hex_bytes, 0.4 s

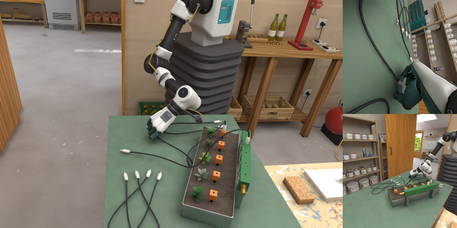R -10 700 903, -41 88 25, -52 0 -85, 1, tips 18 35 106, 19 58 108, 7 43 65, -10 41 57, -21 41 52. Base. Camera 701, 5 54 84, 100 -9 0

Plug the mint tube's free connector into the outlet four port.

80989351F7FE978791FFF7E77638717DD87D87780080D7DC7F48097EF7FC80B7E9800800800
